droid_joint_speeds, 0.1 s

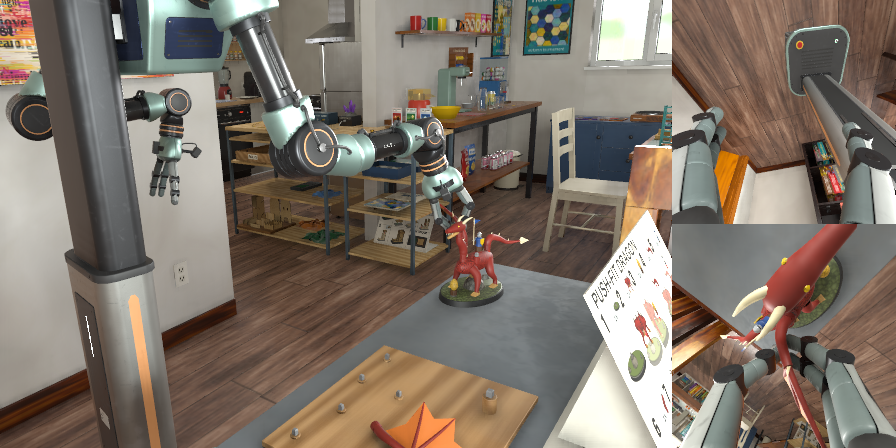R joints 9 11 85 0 -72 -135, 555 -353 951, 38 -18 -91, -63 66 -39, 0, tips 0 -6 145, 12 7 146, -12 7 146. L joints -44 9 141 9 -110 89, 135 249 1006, -23 -1 -97, -15 -99 5, 126, tips 0 75 145, 12 -74 147, -12 -74 147. Torso joints 928. Base. Camera -453 -1045 1323, 64 71 -29, 73 -68 -3

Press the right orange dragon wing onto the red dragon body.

[0.00, -0.01, -0.07, -0.01, 0.07, 0.00, 1.00, 0.000, 0.000, 0.000, 0.000, 0.000, 0.000, 0.000, 0.000, 0.000, 0.00, 0.00, 0.00, 0.00, 0.00, 0.00, 0.00, 0.000, 0.000, 0.000, 0.000, 0.000, 0.000, 0.000, 0.000, 0.000, 0.000, 0.000, 0.000, 0.00]
